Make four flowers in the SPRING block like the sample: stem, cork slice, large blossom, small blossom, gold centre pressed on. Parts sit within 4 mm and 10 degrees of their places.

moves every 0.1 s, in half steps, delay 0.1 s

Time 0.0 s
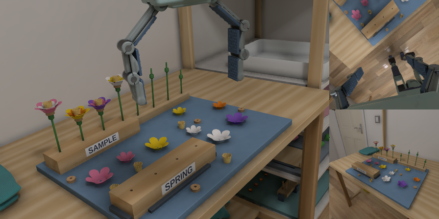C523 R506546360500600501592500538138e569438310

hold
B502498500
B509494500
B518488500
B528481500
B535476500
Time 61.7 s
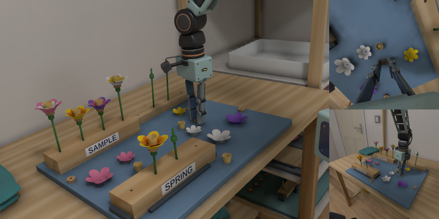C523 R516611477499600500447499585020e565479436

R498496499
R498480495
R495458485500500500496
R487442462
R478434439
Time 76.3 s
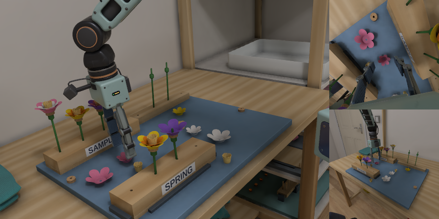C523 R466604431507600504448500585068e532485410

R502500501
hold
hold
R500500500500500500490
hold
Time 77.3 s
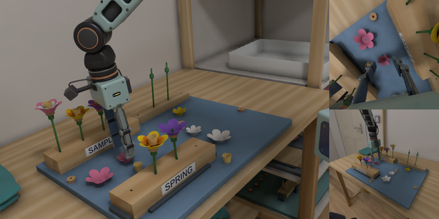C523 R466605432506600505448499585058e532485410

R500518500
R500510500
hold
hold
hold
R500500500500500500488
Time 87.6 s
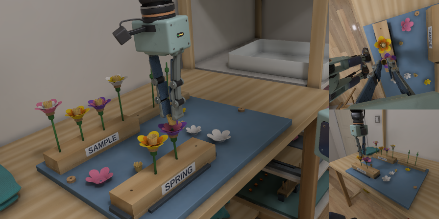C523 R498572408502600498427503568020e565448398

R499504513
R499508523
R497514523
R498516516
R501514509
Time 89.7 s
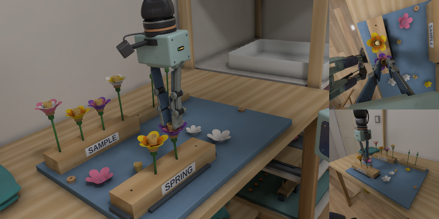C523 R497580413501600498427502568020e562452403

R503506499
R503500499
R503498499
hold
hold
R502498501500500500508
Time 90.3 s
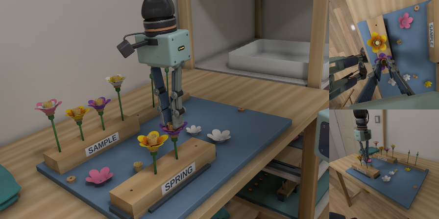C523 R498580413501600498427503568020e562452402

R503496499
R504496500
R506500500
hold
R503504499
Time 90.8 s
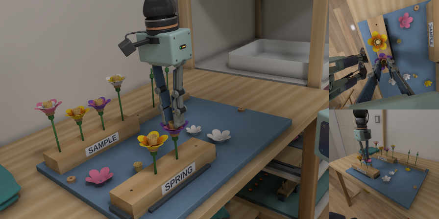C523 R498579413501600498427502568021e563451402

R500506500
R500506500
hold
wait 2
R500502500500500500510
R500500500500500500508
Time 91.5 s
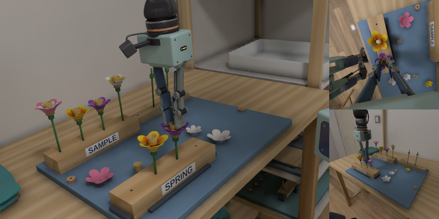C523 R499580413501600498427502568021e563451402

R500496500
R500494500
hold
hold
hold
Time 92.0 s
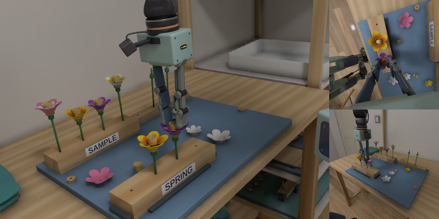C523 R499579413501600498427502568029e563451402

hold
hold
R499486508500502500509
R496474520
R492472544499510502500
R488476566497518503500
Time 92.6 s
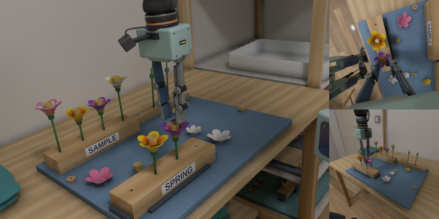C523 R498576415501600498427502569035e564450402

R485480585496522505500
R483482595496524505500
R484484597498526506500
R484488597498526506500
R483488595498524506500
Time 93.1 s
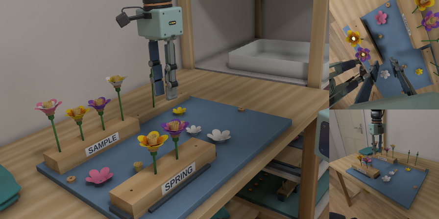C523 R495571438497600495443502582038e566454411

R482488596500524504500
R482490596500526506500
R481492598500526506500
R482494601500526506500
R482494596500524506500
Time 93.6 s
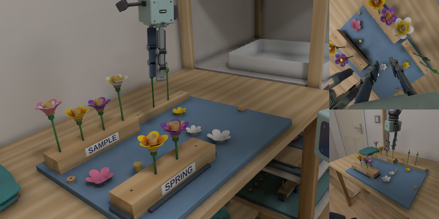C523 R490568464491599494464502593038e564464422

R483496599501526507500
R483500599502526505500
R483504593502524505500
R483508584502522505500
R487512568502518505500
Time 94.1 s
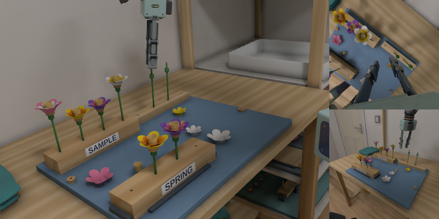C523 R486568491485599497487501599038e558480432

R490514546502512505500
R495506524
R499500508502502501500
hold
hold
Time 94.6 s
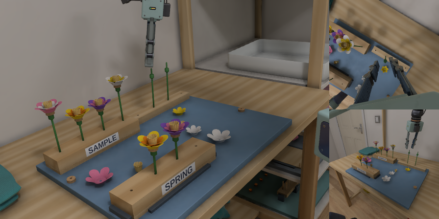C523 R485570502482598499497500600038e555490437

R504520502
R507540503
R505546504
R502540501
R500532500
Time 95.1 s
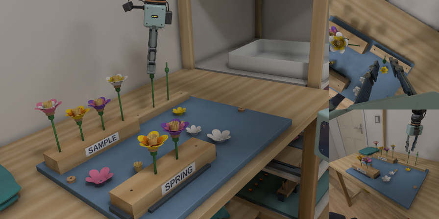C523 R485577502482598499497500600038e556492438

R500522500
R500512500
hold
hold
hold
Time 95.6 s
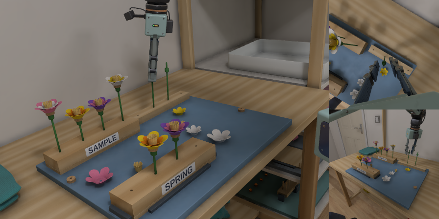C523 R485582502482598499497500600038e555493438

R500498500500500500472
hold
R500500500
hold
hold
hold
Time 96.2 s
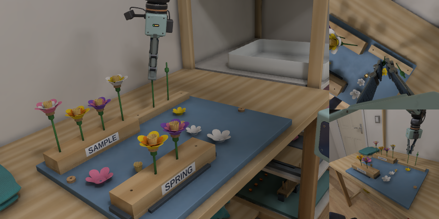C523 R486582502482598499497500600013e555493438

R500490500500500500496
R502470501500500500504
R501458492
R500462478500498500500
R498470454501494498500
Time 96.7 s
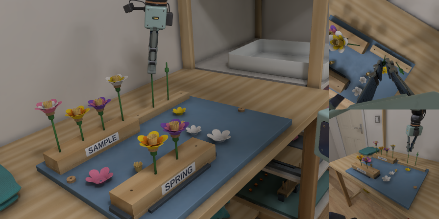C523 R486575501482598500497500600014e556490437

R494476426499490497500
R491480406499488497500
R492484399501486498500
R491488395501486498500
R492490393499486497500
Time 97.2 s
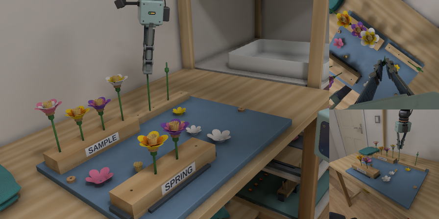C523 R483570479483599499486499599012e559473428

R490490392499486497500
R491490395499486497500
R490492392499484497500
R490494394499484497500
R490494394499486497500
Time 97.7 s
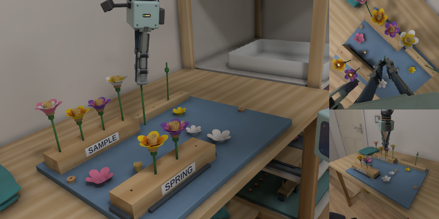C523 R480567449485599497473499596012e561460415

R491494395499486497500
R491496395501486498500
R492498393501486498500
R490500392501484498500
R490502394499484497500
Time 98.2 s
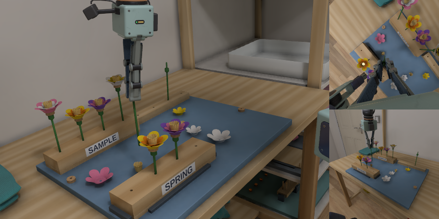C523 R478566420487599496460498592012e560453403

R491506397499486497500
R491508401501486498500
R492510414501488498500
R494514435501492498500
R496512462500494500500
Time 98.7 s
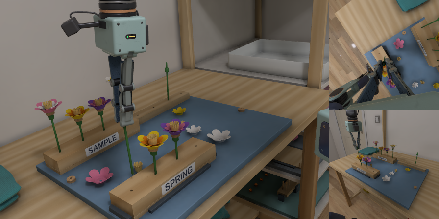C523 R475568394490599496449499586012e557451394

hold
hold
hold
R500500500
R500502496498500499500
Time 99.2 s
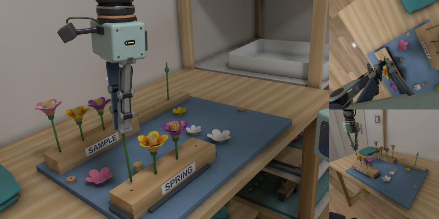C523 R475569391490599495447499585012e556451393

R499504487496500498500
R499506482
R498506484
R499506491
hold
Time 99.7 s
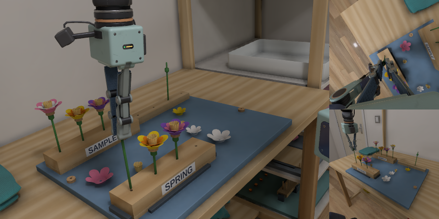C523 R474570387491599494447500585012e555452392

hold
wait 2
R498500499
R498504499
R500508500
R502510501
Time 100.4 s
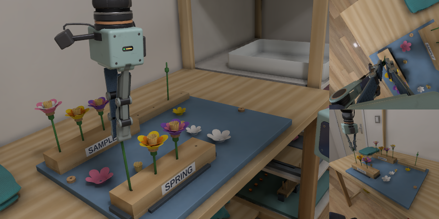C523 R474571387490599494447500585012e554452392

R501512498
R501512498
R500512500
R500510500
R500510500
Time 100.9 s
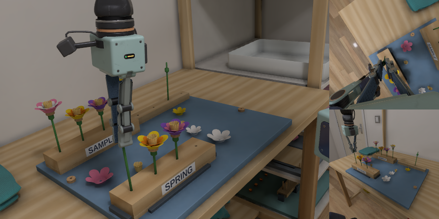C523 R474574387491599494447501585012e553453393

R500510500
R500512500
R500512500
R500512500
R500510500
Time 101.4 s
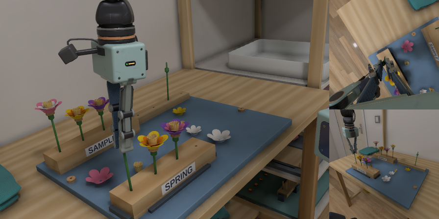C523 R474577387491599493447501585012e551454393

R500508500
hold
hold
hold
R500500500498500499512
hold
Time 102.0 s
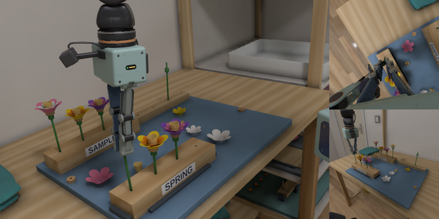C523 R474579387490599493447501585012e551455394

R500500500500500500500
hold
hold
hold
R500480500500502500512
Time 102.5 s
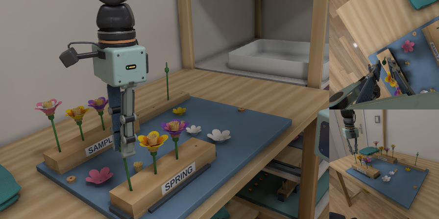C523 R474579387491599493447501585025e551455394

R497458501500504500500
R491442505499512502500
R483442510499518502500
R473460517500520500500
R464486524498518499500
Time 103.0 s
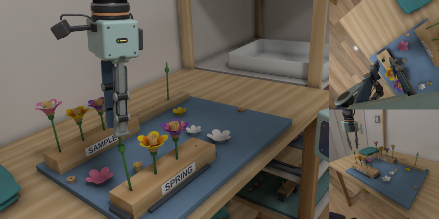C523 R472567389489599494456500590037e555451392

R451516534497522501500
R441540543499526502500
R438558541500530504500
R440568540500532504500
R445572540500532504500
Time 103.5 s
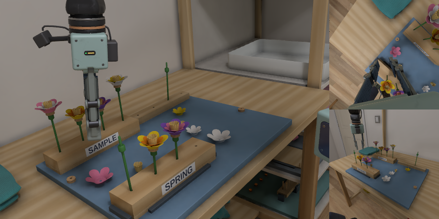C523 R458575399487599495479502598037e545460395

R443574539500532504500
R445574538502532505500
R446576536502532505500
R449572533503530503500
R454568533501528503500
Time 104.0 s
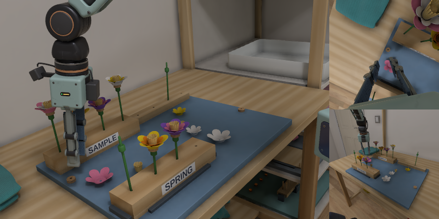C523 R443595409484599500508501600037e530477397

R464554524500522504500
R475538518503514503500
R488518508503508503500
hold
hold
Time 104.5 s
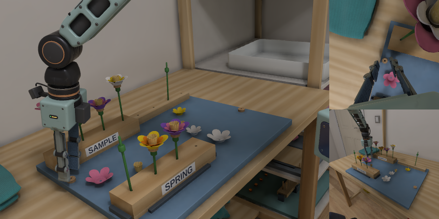C523 R436606414483598504523500597037e522491396

hold
R498510504
R498520506
R498522504
R498516499
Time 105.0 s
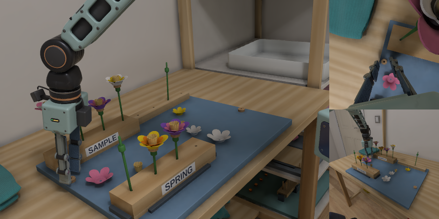C523 R436609415482598504523500597037e522492397

hold
R500504500
hold
hold
R500500500500500500481
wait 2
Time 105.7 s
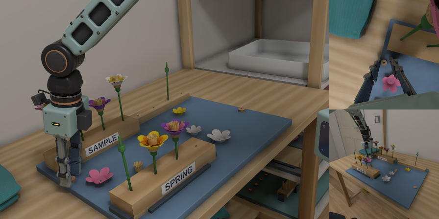C523 R436611415482598504523500597036e521493397

hold
hold
hold
R501496498500500500496
R506480496
R512458492
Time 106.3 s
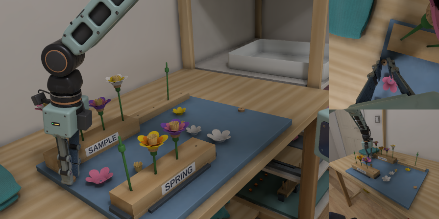C523 R436610415482598504523500597020e521493397

R527436483
R540426471
R549420464
R553418461
R555420460
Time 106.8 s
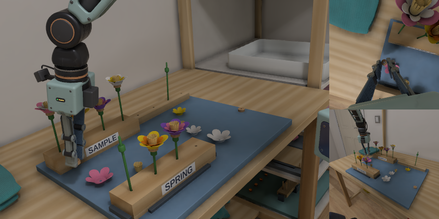C523 R444594409481598504523500597020e530475393

R558422459
R561426458
R562428454
R563436452
R560448453
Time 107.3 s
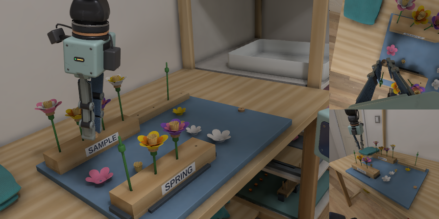C523 R460573397481598504523500597020e546455385

R550466462
R537484472
R521496485
hold
hold
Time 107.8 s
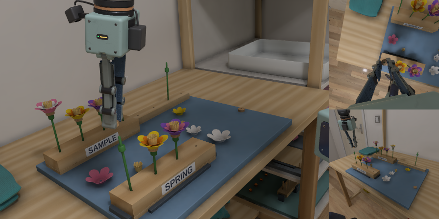C523 R472564389482598504523500597020e558446380

hold
R504504495
R510510491
R510514491
R506514496
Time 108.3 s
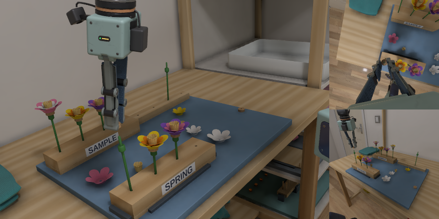C523 R473565388482598504523500597020e558446379

R503512499
R501510498
R500510500
R500512500
R502514501
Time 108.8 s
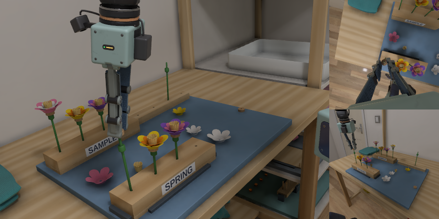C523 R474569387482598504523500597020e557447379

R502516501
R500516500
R500514500
R500512500
R500508500
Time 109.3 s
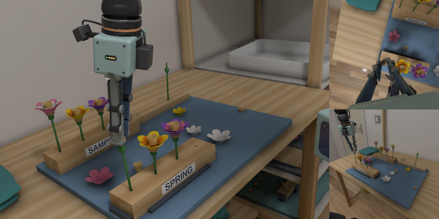C523 R474573387482598504523500597020e555448380

R500504500
hold
hold
R500500500500500500510
hold
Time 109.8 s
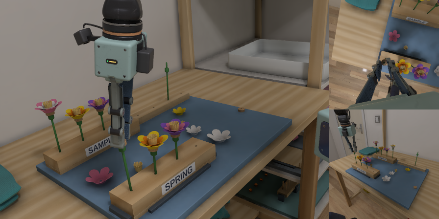C523 R474574387482598504523500597020e554448380

hold
hold
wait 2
R489494500500500500540
R477492499499502497540
R457510504498504495540
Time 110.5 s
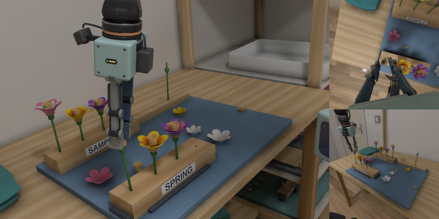C523 R473573387482598504523500597033e554449380

R443534513499508493500
R436556530499510491500
R439566542498512490500
R453572556498512490500
R466574566497512492500
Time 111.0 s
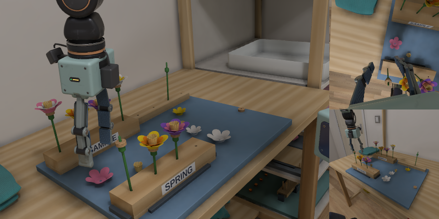C523 R459583393490599503530500595073e538462384

R481570568497512492500
R491566568497512492500
R496554552498510495500
R496538535499506497500
R498518516
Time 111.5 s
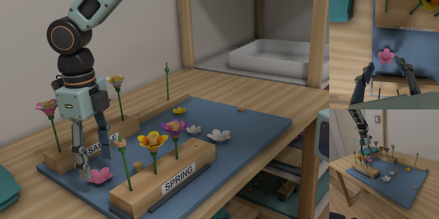C523 R454602410499600500541500591073e526482394

hold
hold
R500498500500500500500
R498500499
hold
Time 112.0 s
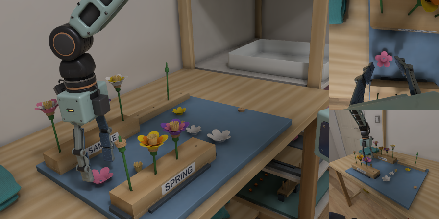C523 R454604412500600500541500591073e525484396

R500502500
R498514504
R498528506500502500500
R498532504
R500524500
